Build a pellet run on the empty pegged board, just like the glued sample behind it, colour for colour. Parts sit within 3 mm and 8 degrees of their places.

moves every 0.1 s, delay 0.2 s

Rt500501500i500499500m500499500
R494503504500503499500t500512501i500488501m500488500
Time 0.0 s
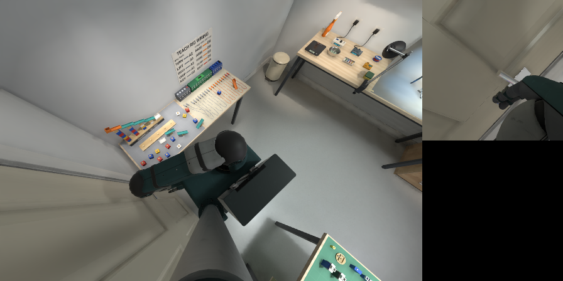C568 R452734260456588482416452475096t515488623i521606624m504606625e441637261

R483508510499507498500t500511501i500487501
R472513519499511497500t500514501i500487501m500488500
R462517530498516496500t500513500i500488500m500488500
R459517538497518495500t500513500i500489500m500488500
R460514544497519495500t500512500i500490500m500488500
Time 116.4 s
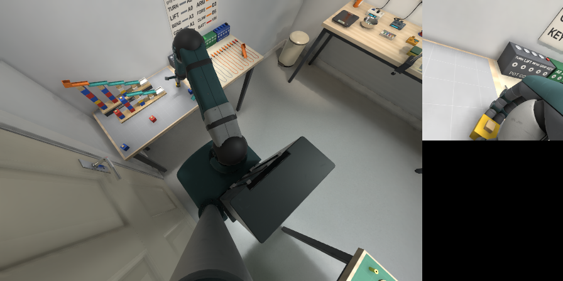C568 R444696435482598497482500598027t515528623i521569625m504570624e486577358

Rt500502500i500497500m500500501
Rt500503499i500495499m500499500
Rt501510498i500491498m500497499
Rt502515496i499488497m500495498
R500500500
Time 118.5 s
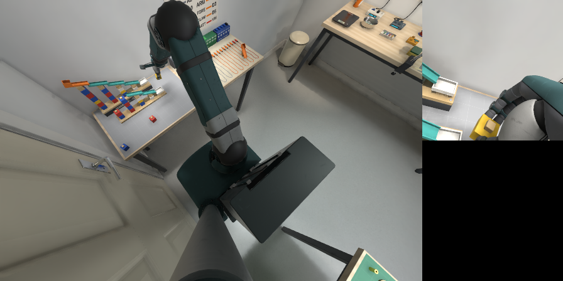C568 R419659413482598493463500593025t515528624i521568625m504569625e482551335

R451491462499491501500
R451494463499491501500
R451496463499491501500
R451498462499491501500
R450499462499491500500
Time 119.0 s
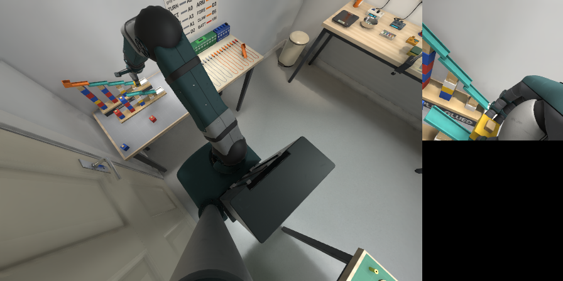C568 R394654393483598488448501585025t515528624i521568625m504569625e472552327

R451504464499491500500
R453512465499492501500
R459525468500493501500
R467536474500494501500
R480537484
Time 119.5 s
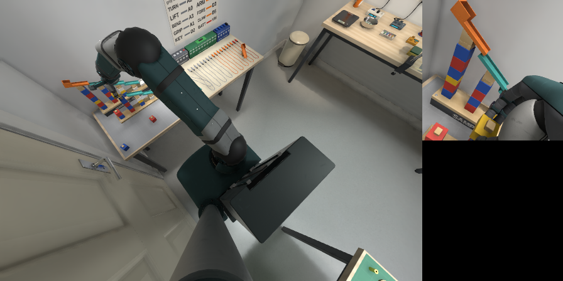C568 R368657374485598484434503575025t515528624i521568625m504569625e460561323

R492531493500499501500
R498517498
R500506499
hold
hold
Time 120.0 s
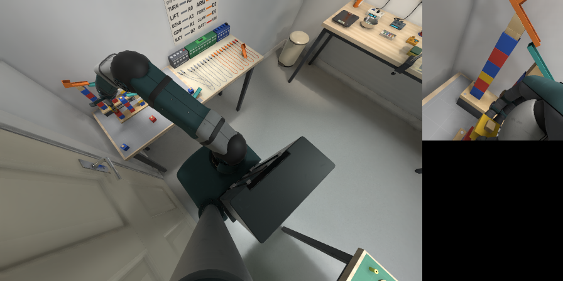C568 R360672368485597483431502572025t515528624i521568625m504569625e453569323

hold
hold
R500505501
R499509501499501500500
R499510501
R500509500
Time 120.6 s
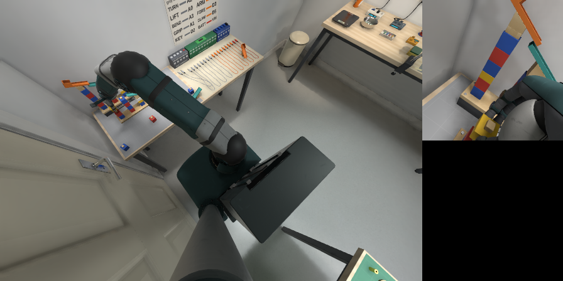C568 R361673368485597483431502572025t515528624i521568625m504569625e453570323

R500507500
R500506500
R500506500
R500506500
hold
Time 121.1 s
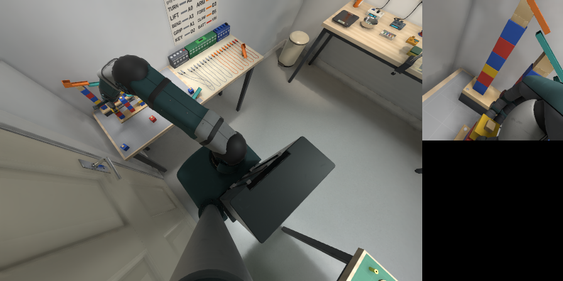C568 R360678368485597483432503573025t515528624i521568625m504569625e452573324

R501502500
hold
hold
R500500500500500500500
hold
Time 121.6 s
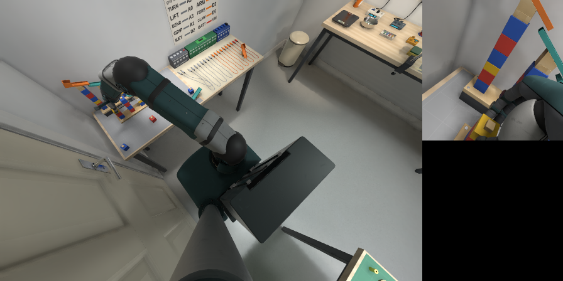C568 R360679368485597483432502573025t515528624i521568625m504568624e451574324

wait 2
Rt501514496i500489497
Rt500506499i500496499m500498500
Rt500499500i500501500m500501500
Rt500497500i500503500m500503500
Ri500503500m500503500
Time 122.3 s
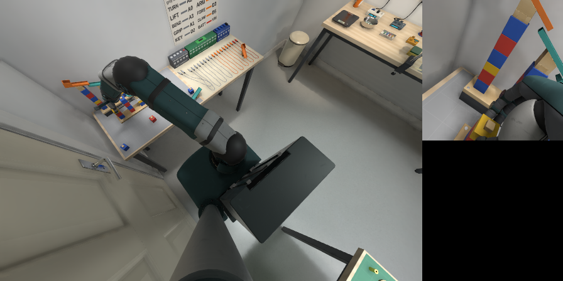C568 R360678368485597483432502573027t515527624i521568625m504569625e451574324

hold
Rt500496500i500503500m500502500
R500493500t500492500i500506500m500505500
R500485500
R502477501m500504500
R504471502
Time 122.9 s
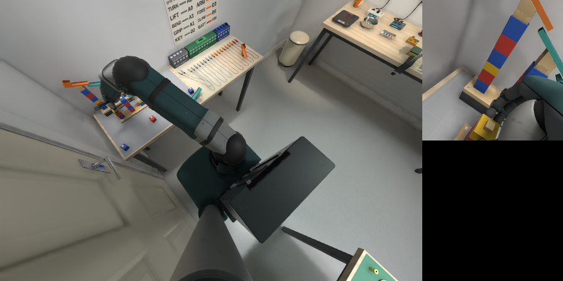C568 R360677368485597483432502573039t515520624i521575625m504574625e452572324

R513466508501501499500
R525462515501502499500t500499500
R536467521501503499500
R545478525502504498500
R549489527502504498500
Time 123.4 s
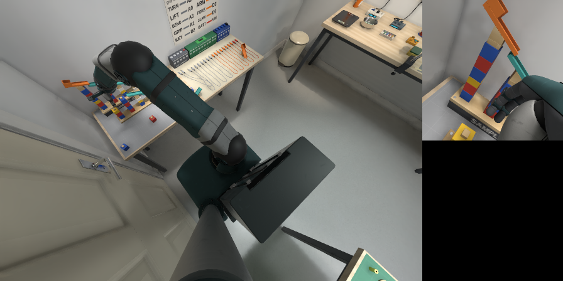C568 R368659373485598485434501575045t515517624i521577625m504577625e462558323

R551495528503504497500
R553499527503503496500
R553501527504503496500
R553502526504503496500
R554503526504502495500
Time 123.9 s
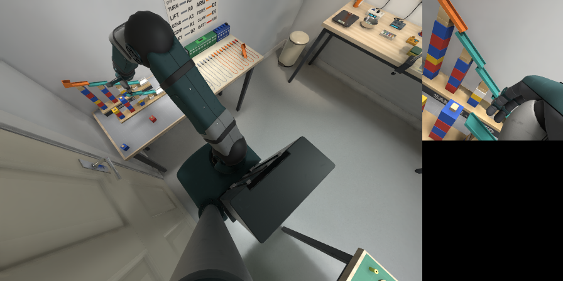C568 R395655387488599491439500579045t515517624i521577625m504577625e475549326

R554504525504502495500
R554504525504502495500
R554506524504502494500
R554508524504502494500
R554511524503503495500
